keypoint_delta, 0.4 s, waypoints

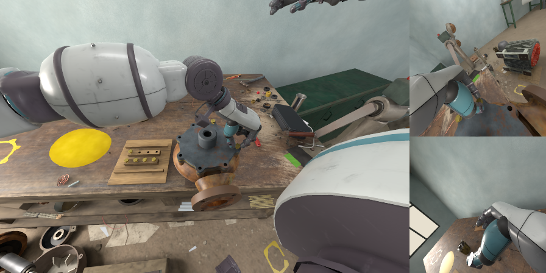R 280 50 661, -88 38 -30, -31 2 95, 84, tips 21 6 153, 30 110 155, 6 110 155. L 111 356 289, 3 100 4, -100 3 -3, 4, tips 22 -41 154, 24 -76 155, 9 -56 78. Base. Head -38 48. Camera 557, 0 74 67, 100 0 0

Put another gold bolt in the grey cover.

R500500500499500504501500496t500500500i500500500m500501500 L498465500496500501506500501t500505500i500495500m500501504 B500500500
